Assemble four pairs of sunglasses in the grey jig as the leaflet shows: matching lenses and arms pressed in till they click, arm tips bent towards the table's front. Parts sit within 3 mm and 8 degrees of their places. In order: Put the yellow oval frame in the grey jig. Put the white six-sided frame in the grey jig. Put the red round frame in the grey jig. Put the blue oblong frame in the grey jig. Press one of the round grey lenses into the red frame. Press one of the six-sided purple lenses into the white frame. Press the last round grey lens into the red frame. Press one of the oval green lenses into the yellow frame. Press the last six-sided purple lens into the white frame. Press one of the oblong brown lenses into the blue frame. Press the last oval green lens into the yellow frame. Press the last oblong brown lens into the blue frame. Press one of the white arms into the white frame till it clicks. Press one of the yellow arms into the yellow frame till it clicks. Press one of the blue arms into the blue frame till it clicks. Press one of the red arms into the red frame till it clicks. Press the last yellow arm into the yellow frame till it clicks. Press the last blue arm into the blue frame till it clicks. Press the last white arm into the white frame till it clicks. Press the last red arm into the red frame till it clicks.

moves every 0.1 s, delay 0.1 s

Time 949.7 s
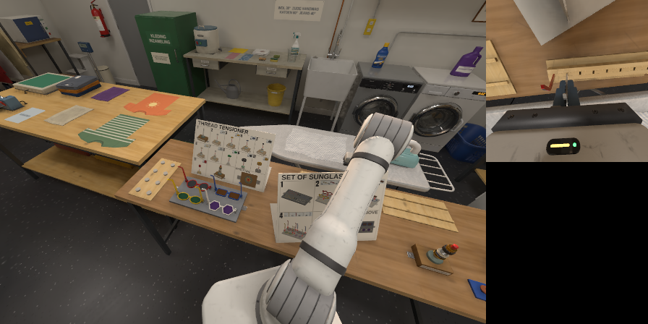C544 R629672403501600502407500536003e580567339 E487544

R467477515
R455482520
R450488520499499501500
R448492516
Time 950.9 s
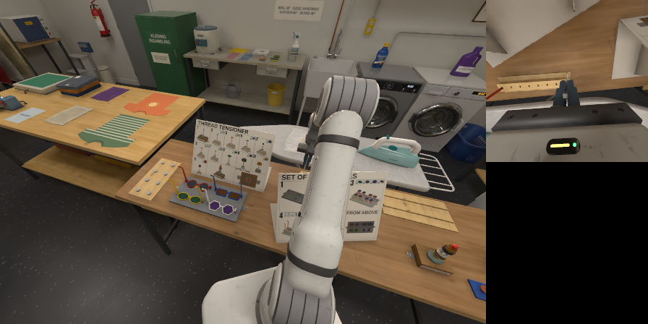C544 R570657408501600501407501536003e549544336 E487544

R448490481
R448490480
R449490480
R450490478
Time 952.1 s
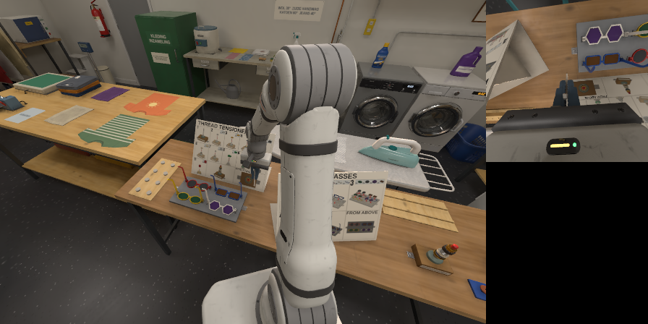C544 R508650379501600500406501534003e520526314 E487544

R461530478
R466531481
R473528485
R483523491
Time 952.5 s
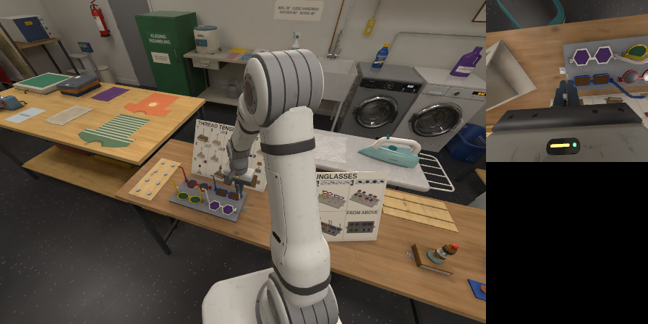C544 R493662370500600499406500533003e511529317 E487544

R492518495
R498511498
hold
hold
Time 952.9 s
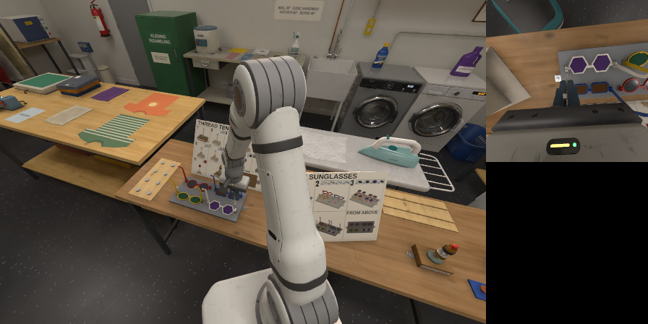C544 R489668368500600499406500533003e507532321 E487544

hold
R500505498
R499510496
R499512497
R499511498
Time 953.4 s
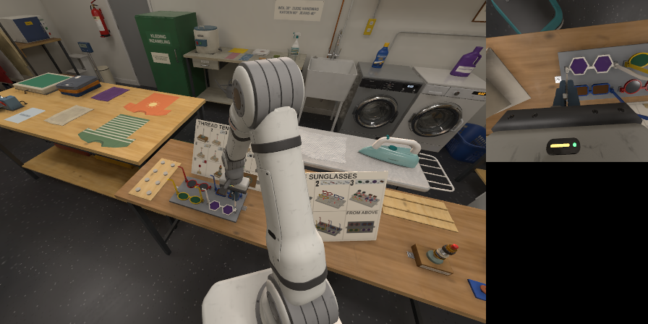C544 R489670368500600499406500533003e506533323 E487544

R500509499500499500500
R500508499
R500507500
R500507500
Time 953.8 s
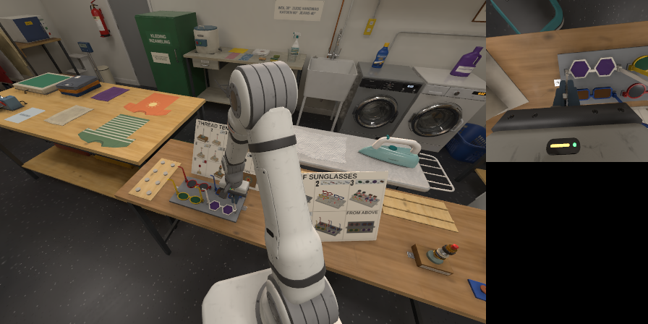C544 R489674367500600499405500532003e505535325 E487544

R500505500
hold
hold
hold
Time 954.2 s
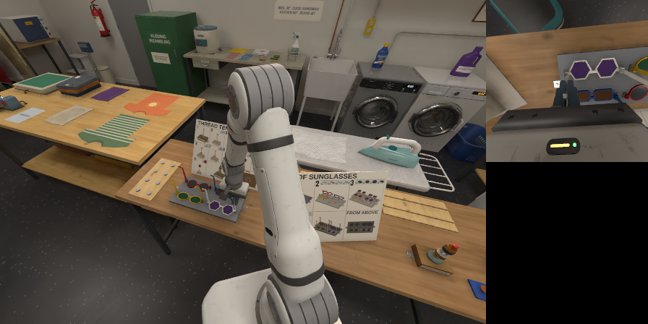C544 R489676367500600499405500532003e505536327 E487544

R500503500
R500507500
R500509500
R500510500
R500510500
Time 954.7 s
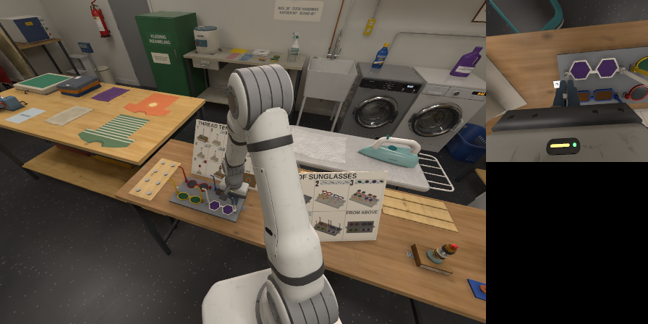C544 R489677368500600499405500532003e504536328 E487544

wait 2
R500506500
R500501500
R500499500
R500497500
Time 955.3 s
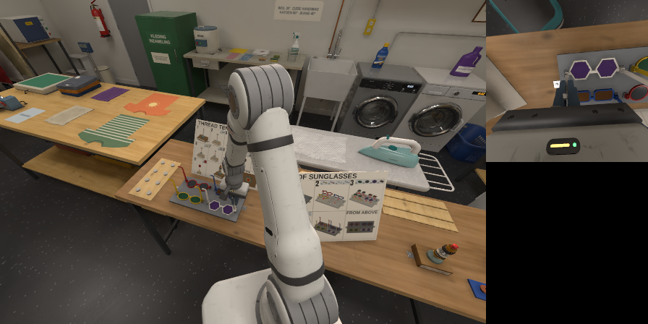C544 R489677367499600499405500532003e505536327 E487544

R500496500
hold
hold
hold
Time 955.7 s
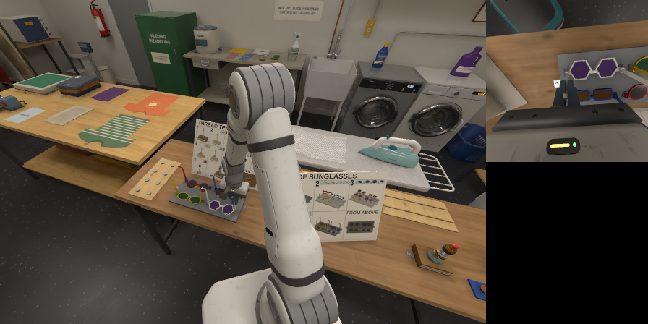C544 R489676367500600499405500532003e505536326 E487544

R500502499
R500503499
R500503500
hold
hold
